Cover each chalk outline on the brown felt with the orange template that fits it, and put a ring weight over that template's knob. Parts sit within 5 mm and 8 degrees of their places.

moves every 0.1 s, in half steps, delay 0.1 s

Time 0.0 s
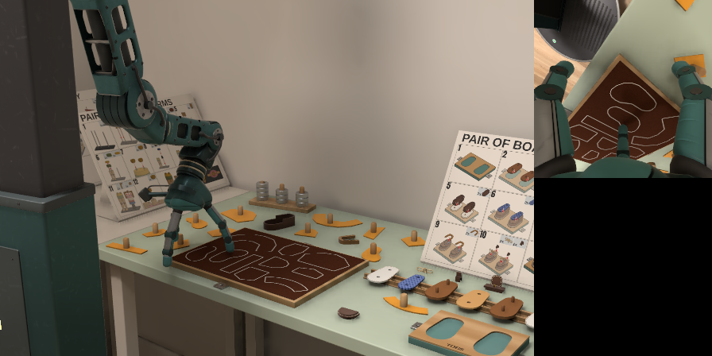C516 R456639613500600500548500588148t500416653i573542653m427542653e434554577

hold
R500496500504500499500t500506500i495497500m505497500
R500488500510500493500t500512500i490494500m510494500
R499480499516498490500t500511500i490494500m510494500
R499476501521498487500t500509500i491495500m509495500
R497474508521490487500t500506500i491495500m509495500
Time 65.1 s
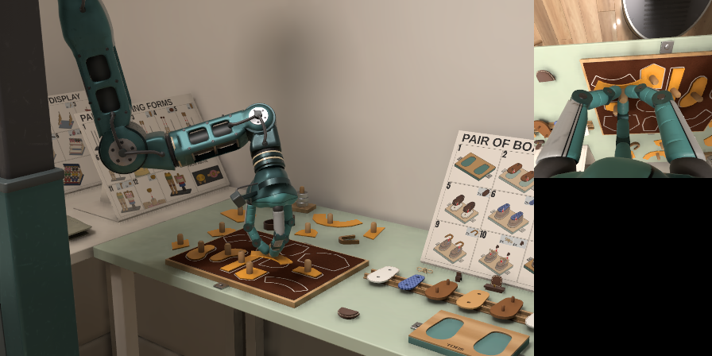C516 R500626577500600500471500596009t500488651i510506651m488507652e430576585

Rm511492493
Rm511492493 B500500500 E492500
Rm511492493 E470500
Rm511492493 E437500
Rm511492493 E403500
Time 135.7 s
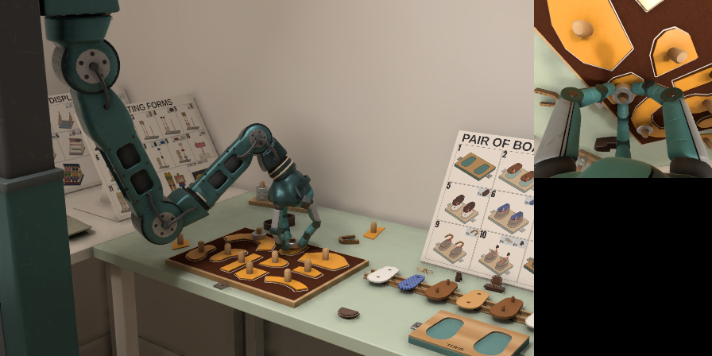C516 R511640622504600504402503518028t500478651i520511651m481511651e442617597

hold
hold
hold
R500502500499500502500t500504499i494497498m506497498
Rt500501500i499500500m501500500
R500500500t500499500i501501500m499500500
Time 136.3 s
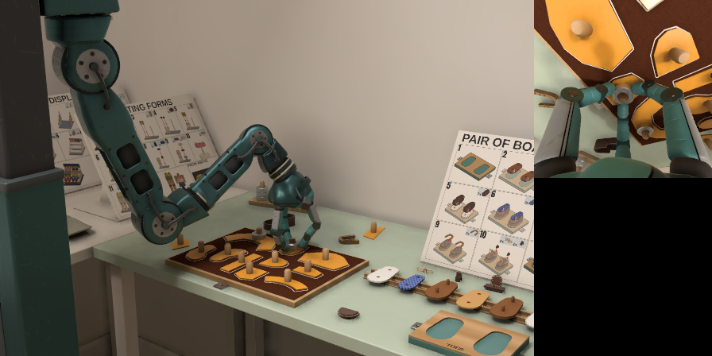C516 R511640622503600504402502518029t500477652i520511651m480511651e442617597

R500496500t500499500i502501500m499501500
R500484500t500498499i502501500m498501499
R499470502t500497500i502501500
R498460514500496500500t500491500i508504500m492505500
R495454533500492500500t500486501i512507501m488507501
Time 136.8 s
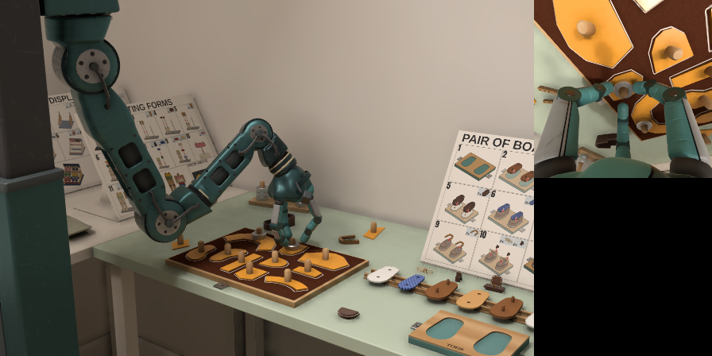C516 R511636622503600504402502518035t500474651i522513651m478513651e443616598

R490456565498482499500t500488501
R483460597498474499500i507504501m493504501
R480466618497470501500t500497500
R478472628499470502500
R479478630499470502500
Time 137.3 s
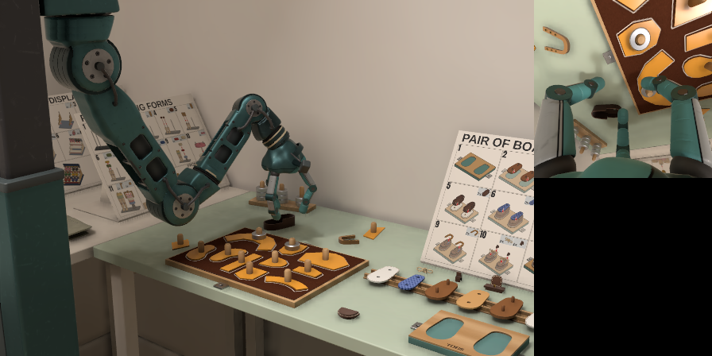C516 R507626644502600502400502499062t500461652i534520653m466520652e448611609

R479482630500472500500
R477484630500474500500
R477488630500474500500
R477490631500476500500
R479494630500478500500
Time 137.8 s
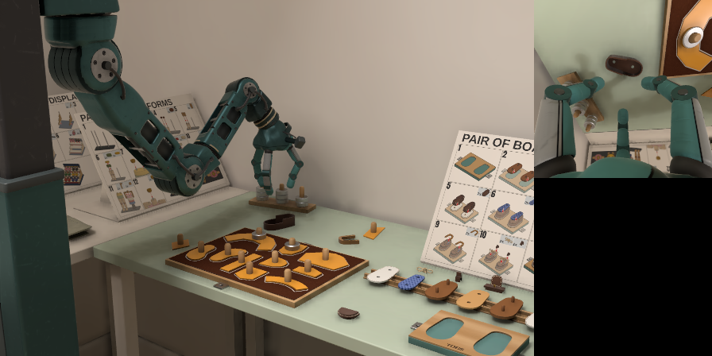C516 R501622678501600501403501474063t500460652i534520653m466520653e450601627

R479498630499480502500
R478502628499480502500
R482508614502484501500
R484512598503486499500
R491518572503490499500
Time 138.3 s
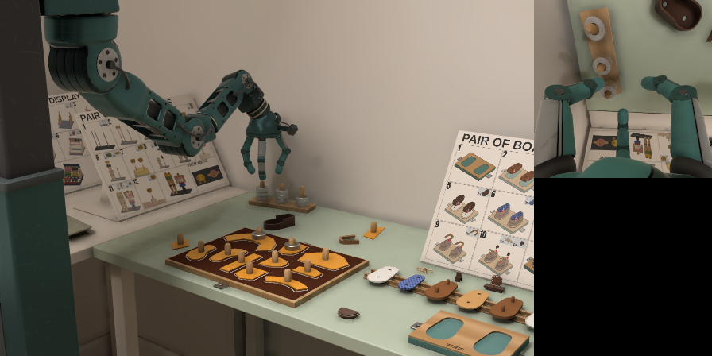C516 R496622710500600499409500458063t500460652i534520653m466520653e450584646

R494522550502494501500
R499520523
R501512507
R502506501
hold
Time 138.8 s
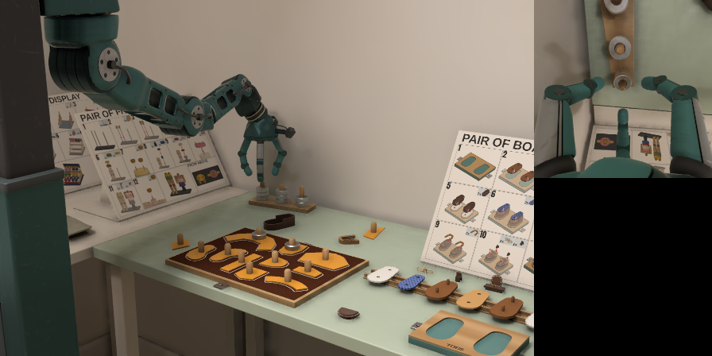C516 R494626719499600500411499454063t500460652i534520653m466520653e449574652

hold
R501522498t500502500i497498500m503499500
R503542499t500508500i493496500m507496500
R503546499t500511500i489494500m510494500
R502532501501500498500t500511500i489494500m511494500
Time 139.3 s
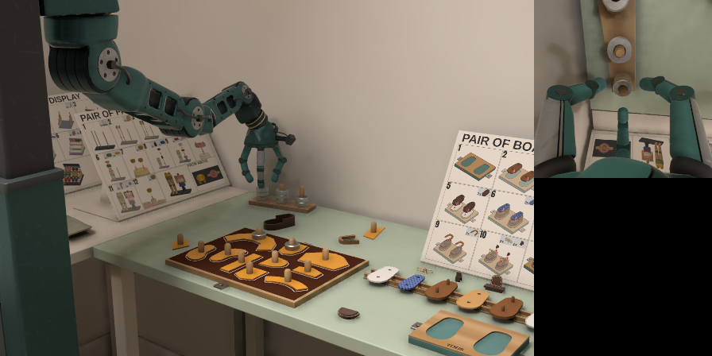C516 R494632719499600500411499454054t500465652i530517653m470518653e449575652

R500518500t500511500i489494500m511494500
R498508499t500509501i496498500m507496500
R500502500t500504499i495497498m505497498
Rt500505497i490494495m509495495
Rt500508495i485491493m513492493
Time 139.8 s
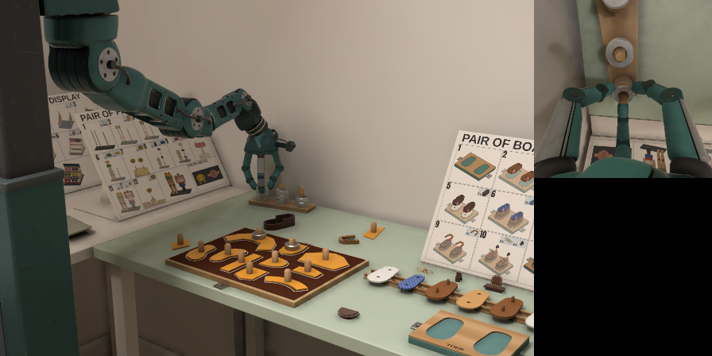C516 R494635719500600500411500454030t500477652i521512652m480512653e449575652

R500498500i486492494
R500484500
R498468499t500505498i489494495m510494495
R498450499t500504499i491495496m508495497
R499442493m509495496
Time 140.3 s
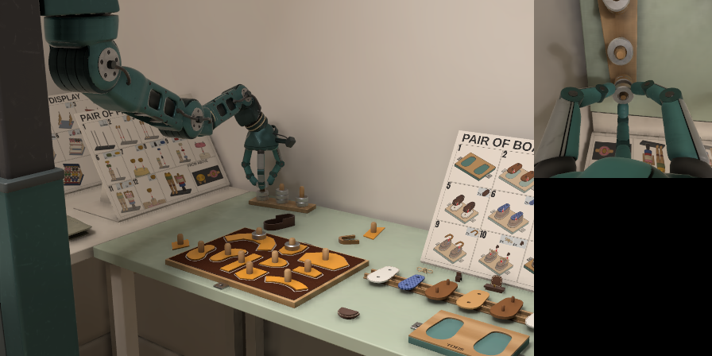C516 R494631719500600500411500454028t500478651i520511652m480511652e449575652

R497448472500502500500t500506498i489494495m510494496
R492464442499504502500t500507497i488493494m512493494
R485480413499506502500t500508497i487493494
R480486394498508499500
R477494380498510499500t500507497
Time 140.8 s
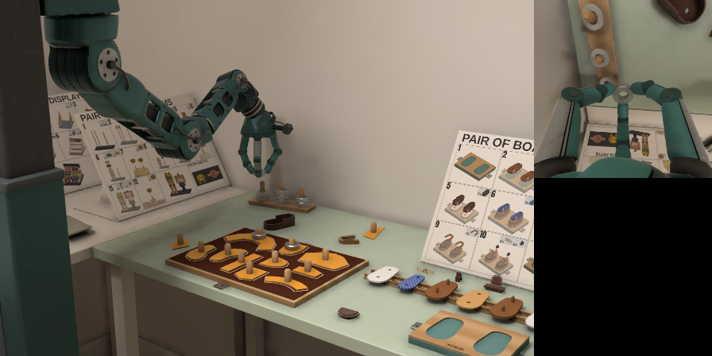C516 R492621706500600501410501457028t500478651i519511652m481511652e448586645

R477498371497512501500
R475502365497514501500
R476504363497514501500
R476508363499516502500
R477510364499518502500
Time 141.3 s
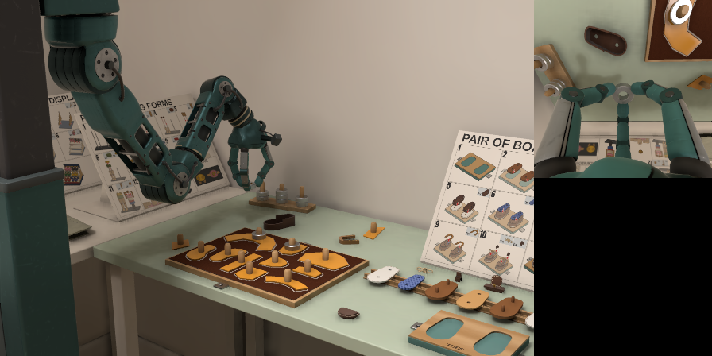C516 R486621672501600501405501468028t500478651i519511652m481511652e442605626

R477512366497522501500
R477516366497524501500
R477518366497526501500
R478520369497528501500
R480524378497530501500
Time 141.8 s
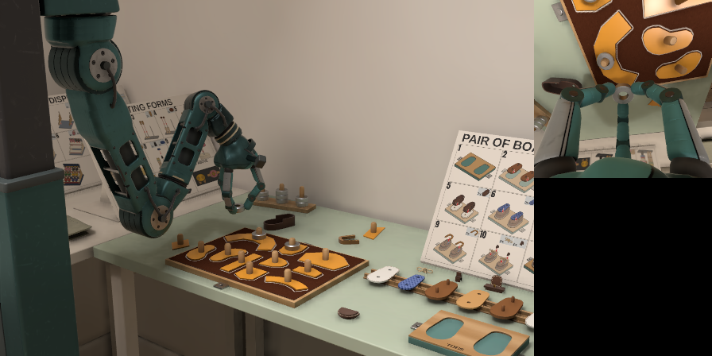C516 R480624638501600501401501487028t500478651i519511652m481511652e435617606

R483528393497530501500
R485530418497524501500
R489532443497518501500
R495526470
R499518487
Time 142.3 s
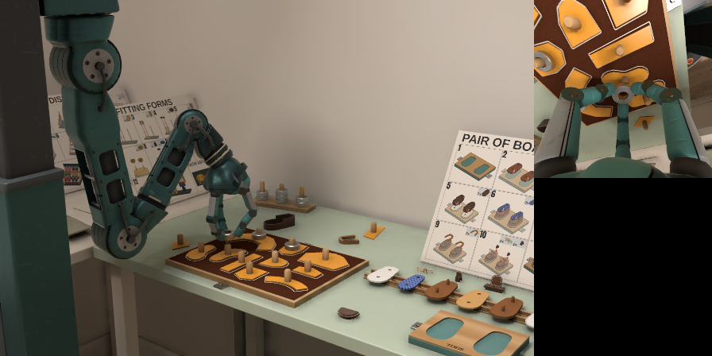C516 R476632615500600500400500508028t500478651i519511652m481511652e423622590

R501508498
R500504500500502500500
hold
hold
R499504502
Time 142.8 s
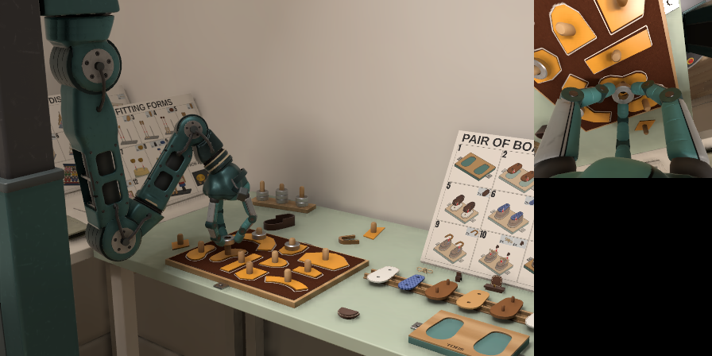C516 R476634615500600500400500509028t500478651i519511652m481511652e421622588

R498510504
R498518504
R497524501
R498524499
R501520498
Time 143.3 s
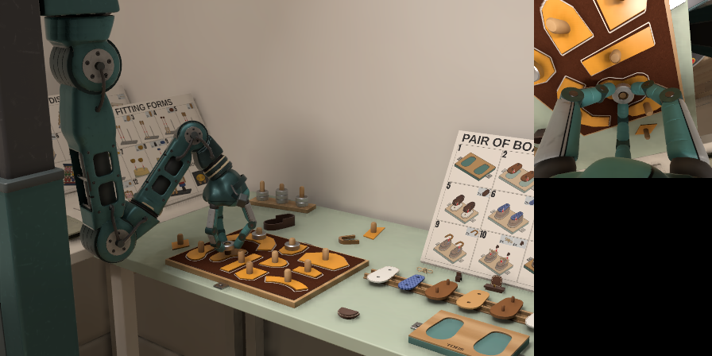C516 R476638615500600500400500509028t500478651i519511652m481511652e418622586

R503512499
R501508498
hold
hold
hold
R500502500t500505498i490495495m509495496
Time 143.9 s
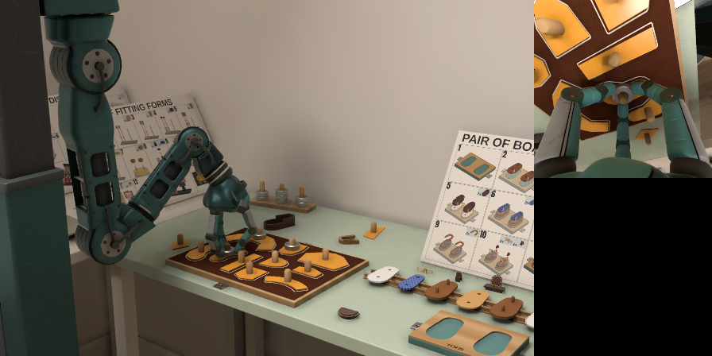C516 R476640615500600500400500509028t500478651i519511652m480511652e416622585

Rt500502500i496498499m503498499
R500500500t500499500i501500500m499500500
R500496500t500499500i501501500m499501500
R500486500t500498500i502501500m499501500
R501470503t500498500i502501500m498501500
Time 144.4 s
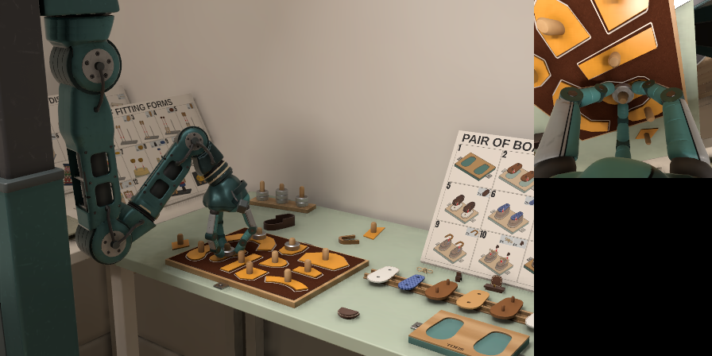C516 R476640615500600500400500509032t500476652i521512652m479512652e417622585

R506458516500496500500t500494500i505503500m495503500
R512452533501494498500t500493500i507504500m493504500
R522454566501490498500t500493500
R533458597503488499500
R539464619503486499500
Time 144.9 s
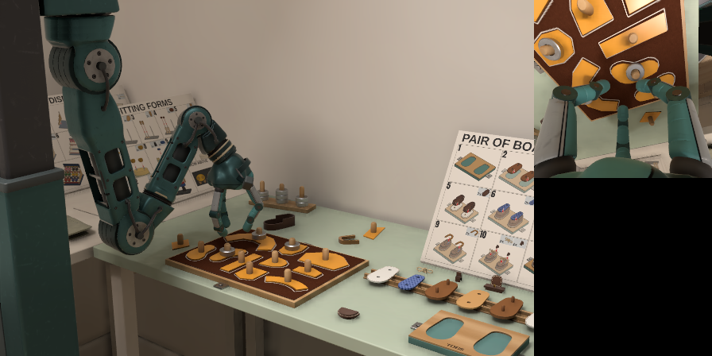C516 R479629625501600501400501504047t500468652i528516652m472516652e426621593

R540470626503488499500
R541476628505490498500
R543480629505492498500
R544486627505494498500
R543488629503496497500
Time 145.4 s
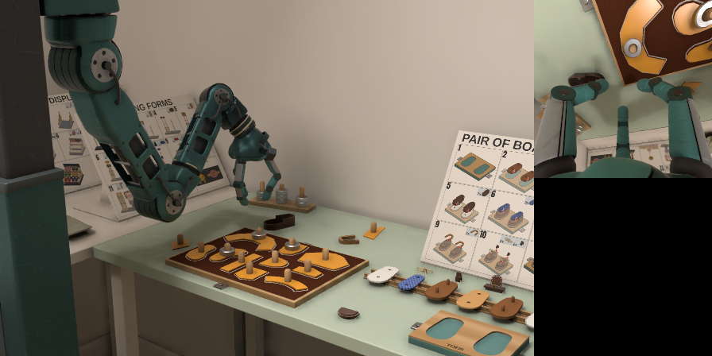C516 R490622658502600503400502495049t500467652i528516652m471516652e441612615

R543492629505498498500
R544494632
R545500630506502496500
R542502626
R537508612506504496500
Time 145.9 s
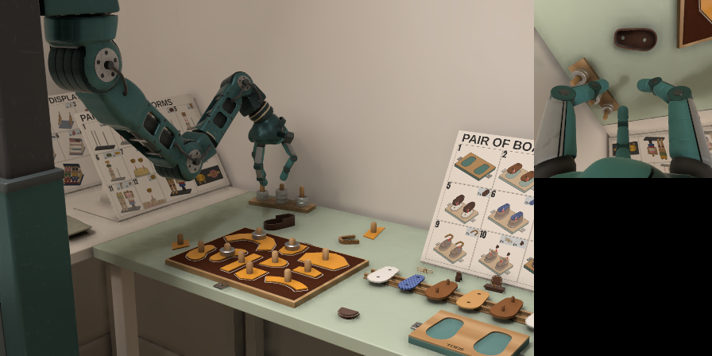C516 R501621691503600505400503494049t500467652i528516652m471516652e449595636

R533512597505504498500
R526520572505504498500
R519524547
R510522524
R505514509503502499500
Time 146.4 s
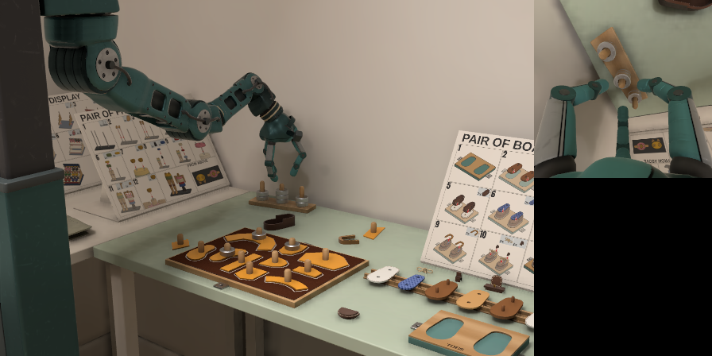C516 R507625711504600507400504496049t500467652i528516652m471516652e454576649

R502508501
R501504498
hold
hold
R500518500t500501500i499499500m501499500
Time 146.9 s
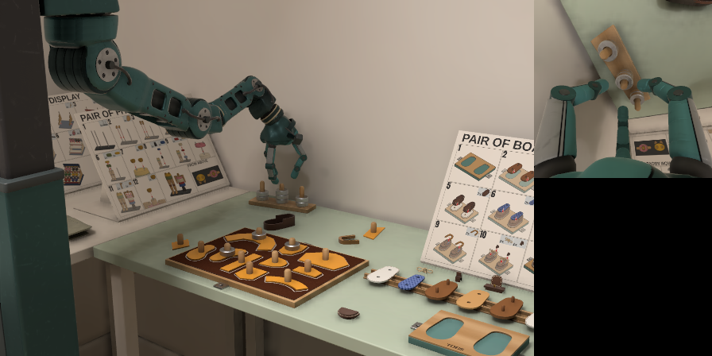C516 R507626712505600508400505497049t500467652i528516652m471516652e454575650

R500534500
R500542500t500504499i494496498m506496498
R502538501t500499500i500500501m500500501
R500528500t500503500i496497499m505497499
R500516500t500500501i501501501m499501501
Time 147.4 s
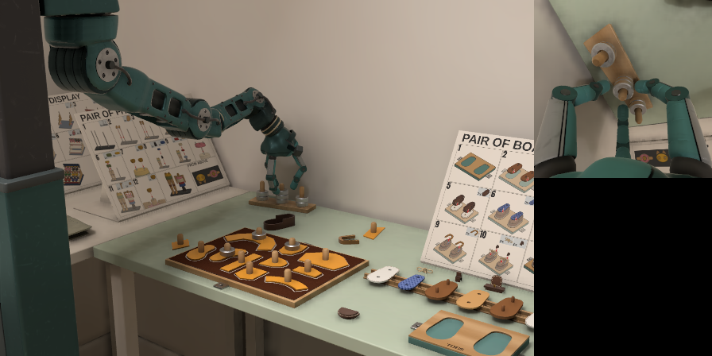C516 R507634712504600508400505497044t500469651i526515652m474515652e454575649

R500508500t500502500i497498499m503498499
Rt500500501i502501501m498501501
hold
R500500500
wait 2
Rt500503500i497498500m503498500
Rt500509500i492496500m508496500
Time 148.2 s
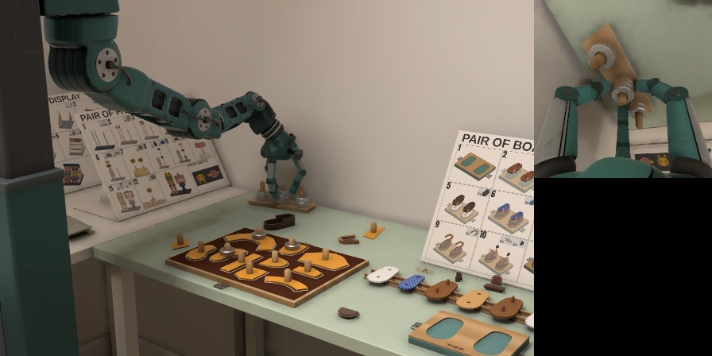C516 R507636712505600508400505497044t500470653i526515653m474515653e454575649

Rt500502499i498499499m502499499
Rt500506498i493496497m507496497
Rt500504500i497498500m504498500
Rt500504501m503498501
R500500500t500500499i499499500m501499500
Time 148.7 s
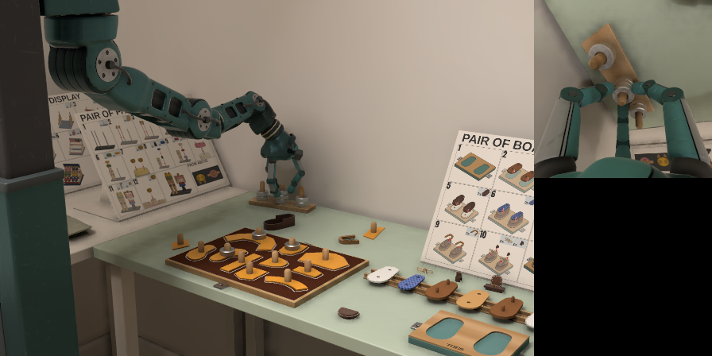C516 R507636712505600509400505497030t500477653i521512652m480512652e454575649

Rt500504497i493496496m507496496
Rt500509495i488493493m512493493
hold
Ri490494495
hold
R500496500
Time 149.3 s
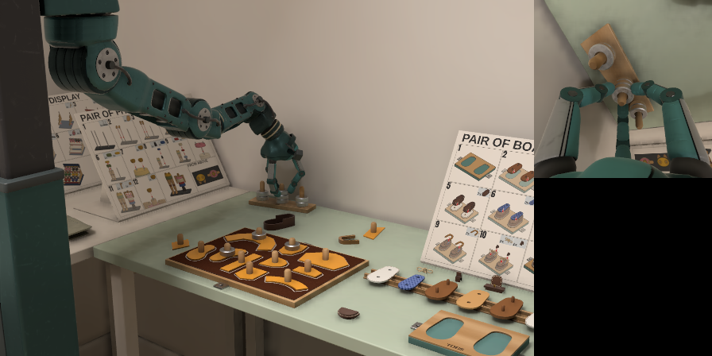C516 R507636712505600508400505497028t500477651i519511651m481511651e454575649

R500486500
R500472500
R500454500
R500442496
R499448478
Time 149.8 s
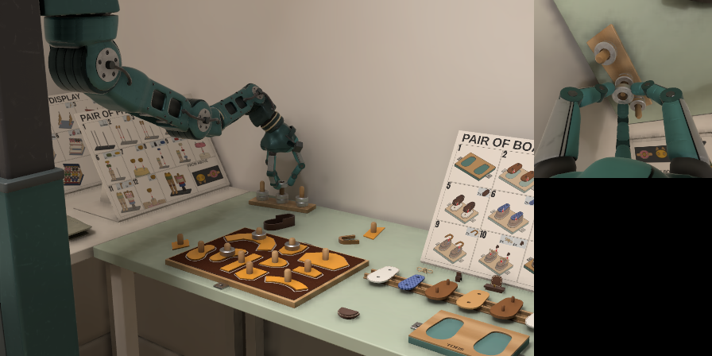C516 R507629712505600509400505497028t500477651i519511651m481511651e454575649

R497464451499502502500
R495476420497504501500
R493484393498506499500
R492492377498508499500
R491496372497510501500
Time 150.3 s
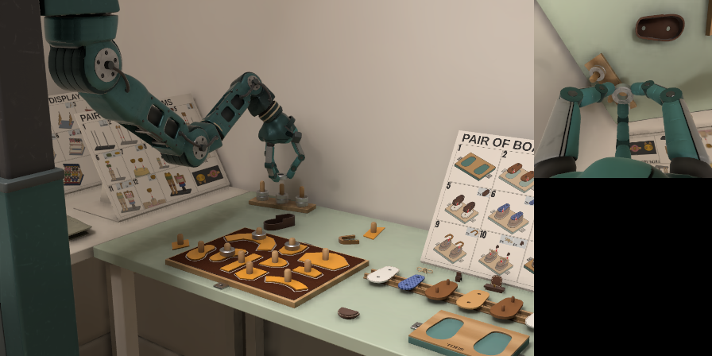C516 R506621693505600508400505500028t500477651i519511651m481511651e452589640

R493498373497512501500
R494502371497514501500
R494506371497516503500
R492508371498518504500
R494508371499518502500
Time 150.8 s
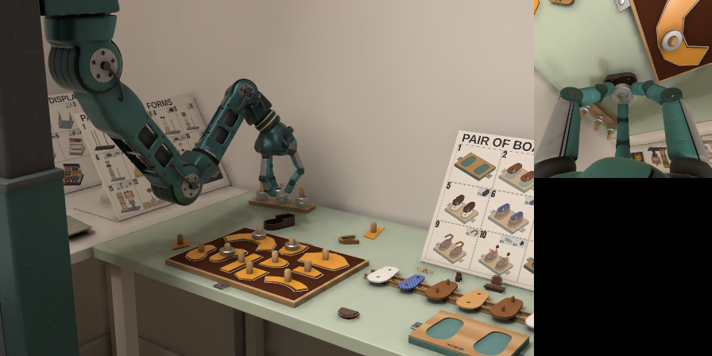C516 R504621660505600506401505512028t500477651i519511651m481511651e449605622

R494510371497520501500
R493512373497524501500
R492516375497526501500
R494518376497526501500
R495520380497526501500
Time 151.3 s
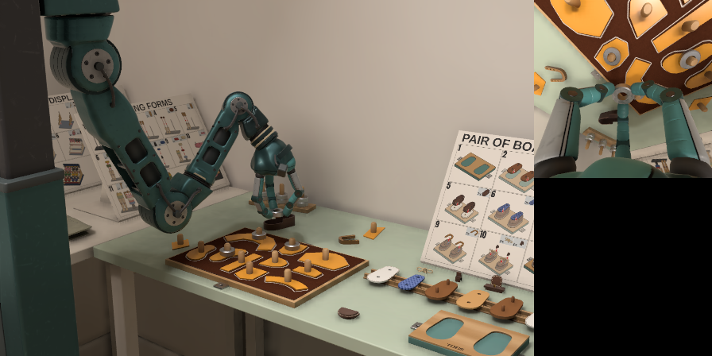C516 R502624627506600505405504532028t500477651i519511651m481511651e445614605

R493522393499524502500
R494524413499520502500
R496528438498516499500
R499528461498510499500m511492495
R500520480m511492495
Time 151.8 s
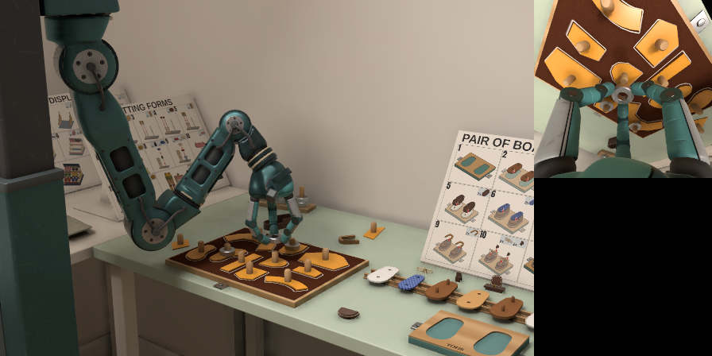C516 R501631604506600504413503548028t500477651i519511651m481511651e438618593

R501512494500502500500m511492495
Rm511492494
Rm511492494
Rm511492494
Rm510492495
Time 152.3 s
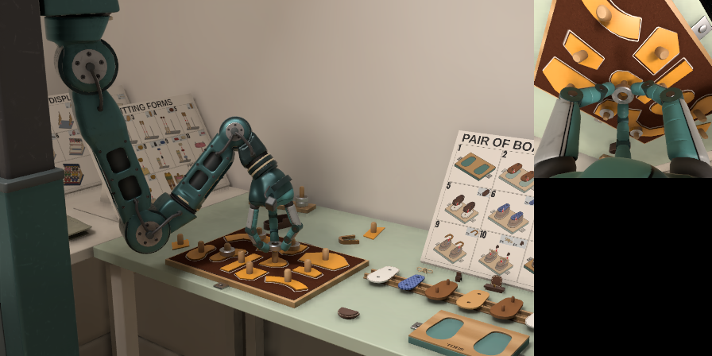C516 R501633603506600504413503550028t500477651i519511651m481511651e436619591

R499500502m510492495
R499504502m510492495
R497512503i491494496m510492494
R497518503499500502500i491494496m510492494
R497524501497500503500i491494496m510492494
R502522501497500503500i491493496m510492495
R504520502498500504500i491493496m510492495
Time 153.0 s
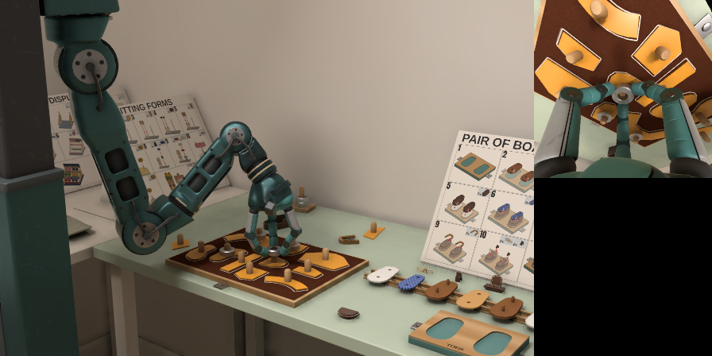C516 R501637603505600503413503550028t500477651i519511651m481511651e434620591

R504514502i490493495m510492495
R502508501i490493495m510492495
Ri490493495m510492495
Ri491493495m510492495
Ri491493495m510492495
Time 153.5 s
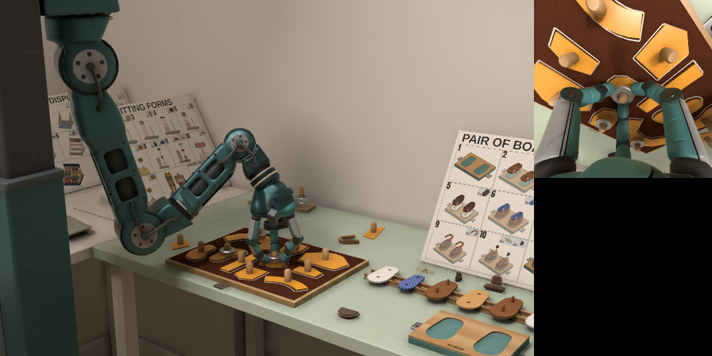C516 R501640603503600502413502550028t500477651i519511651m481511651e433620591

Ri491493495m510492495
Rt500506498i493495497m508494496
R500500500t500502499i498498499m503498499
Rt500499500i501500500m499500500
Rt500499500i501501500m499501500
R500496500t500498500i501501500m499501500
R500484500t500498500i502501500m498501500
R498470504t500494500i505503500m495503500
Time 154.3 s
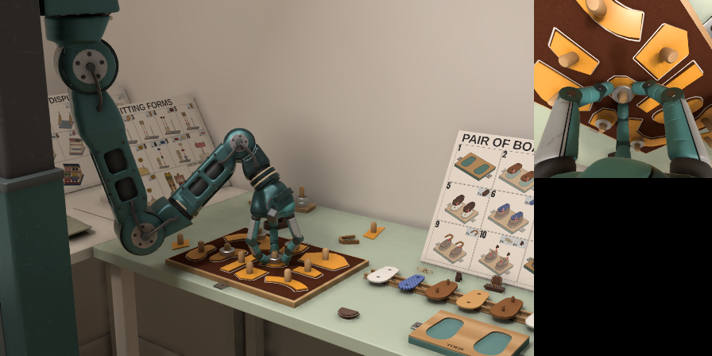C516 R501640603503600502413502550032t500475652i521512652m479512652e433620591

R497460516499496502500t500493500i507504500m494504500
R498454536499488502500i506504501m494503501
R498456571500478500500t500497501
R495462602500468500500
R493470623500464500500
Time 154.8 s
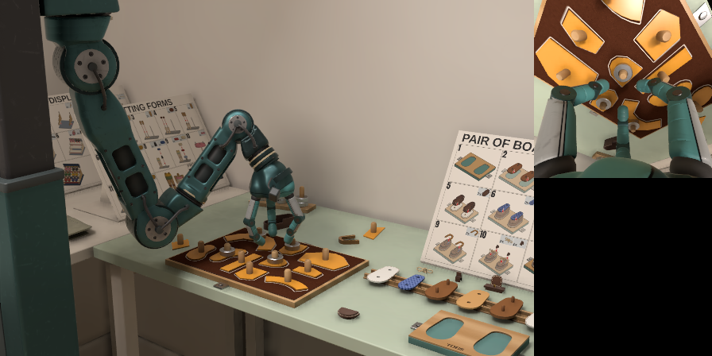C516 R501630611503600502409502542048t500467652i528516652m472516652e440618596

R492474631500464500500
R491480633500464500500
R493482634502466501500
R493486634502468501500
R493486634503472499500
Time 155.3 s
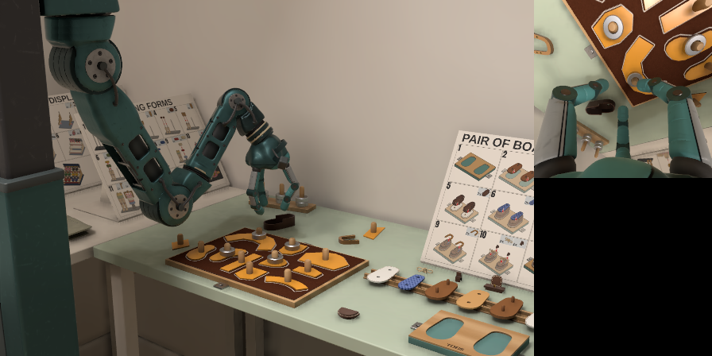C516 R499624644502600502401502512049t500467653i528516652m472516653e445611612

R493490634503474499500
R494492637503476499500
R494496637503476499500
R493498634503478499500
R493500634503480499500
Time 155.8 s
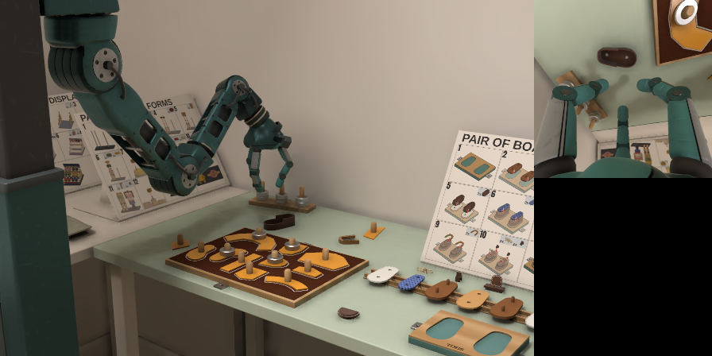C516 R496621680502600503401502488049t500467653i528516652m472516653e447600631

R496502633504482500500
R496508622504486500500
R497512603503490499500
R498518577503492499500
R500522552503494499500
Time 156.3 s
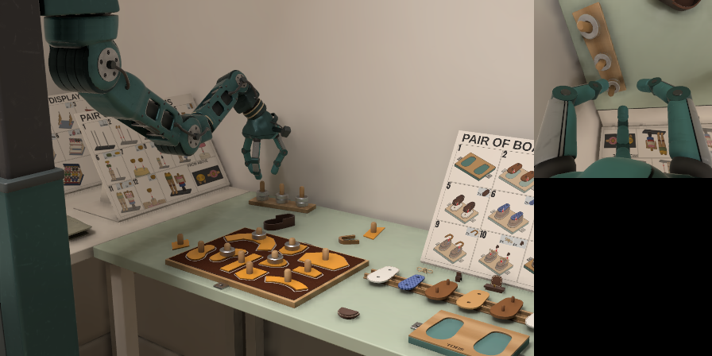C516 R494622712501600503404502473049t500467653i528516652m472516653e448582648

R502522527
R502514510
hold
R501502498502500501500
hold
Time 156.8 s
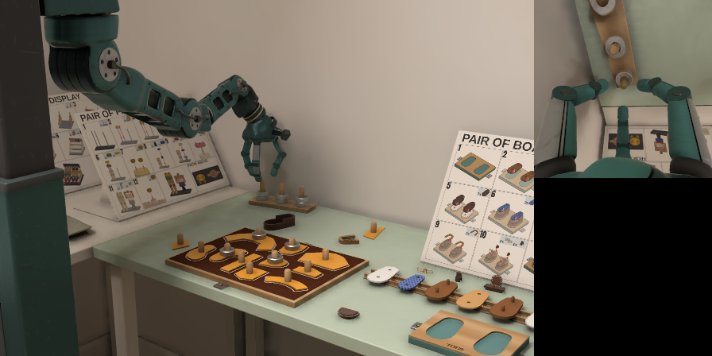C516 R494626719501600504405502470049t500467653i528516652m472516653e448575652

hold
R503522499t500503500i498499500m502499500
R501542498t500504499i496497499m505497499
R500552500t500502500i498499500m502499500
R499546502
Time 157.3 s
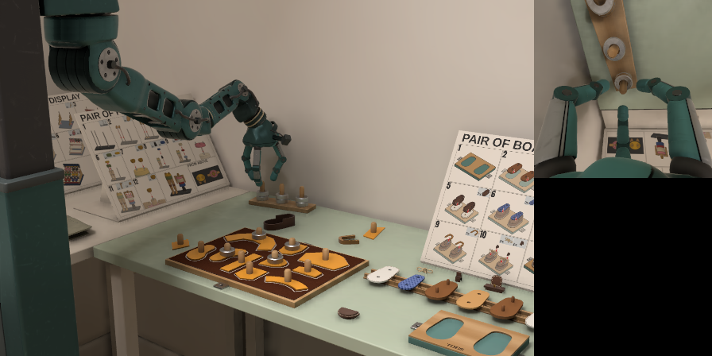C516 R494631719501600505404502470045t500469653i527515652m473515652e448576652

R500534500
R500520500
R500510500
hold
hold
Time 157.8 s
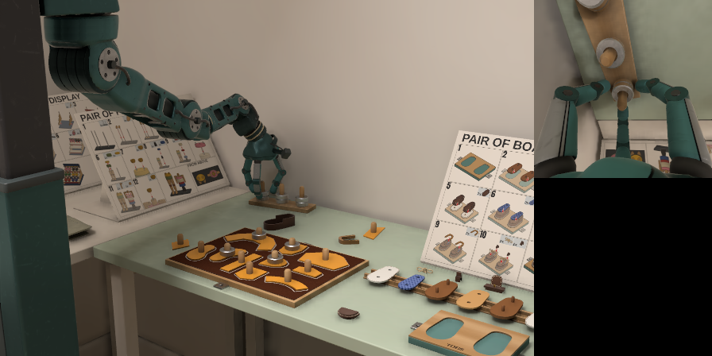C516 R494639719501600505404502470043t500470653i526515652m474515652e448576652

hold
Rt500503500i498499500m502499500
Rt500509500i493496500m507496500
R502500501t500502499i498499499m502499499
Rt500505498i493496498m507496498
Rt500504500i497498500m503498500
